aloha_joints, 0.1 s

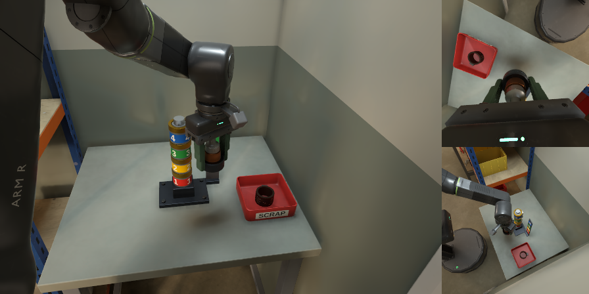R joints 21 44 74 0 62 -54, 559 -265 200, 0 0 -100, -55 84 0, 56. Torso joints 476. Base. Camera 18 -216 605, 82 -10 -56, -11 -99 3
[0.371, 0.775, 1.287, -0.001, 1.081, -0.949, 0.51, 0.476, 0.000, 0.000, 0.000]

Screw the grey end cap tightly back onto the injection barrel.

[0.339, 0.750, 1.190, 0.002, 1.196, -1.380, 0.41, 0.477, 0.000, 0.000, 0.000]
